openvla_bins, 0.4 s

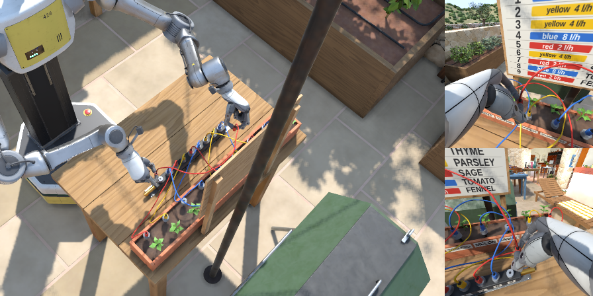R -245 97 1694, 42 24 88, 28 88 -38, 0, tips 18 41 122, 19 65 124, 7 49 67, -11 47 60. L 44 -74 1713, -17 86 48, -98 -19 -2, 0, tips 18 -40 122, 19 -64 123, 7 -49 66, -11 -47 59. Base. Camera 1708, 11 -46 -88

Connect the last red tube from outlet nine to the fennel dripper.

132 130 173 130 134 125 0 128 128 128 128 128 128 128 128 128 128 128 128 113 144 123 121 125 127 0 128 129 129 128 127 129 128 128 129 128 128 129 128 128 128
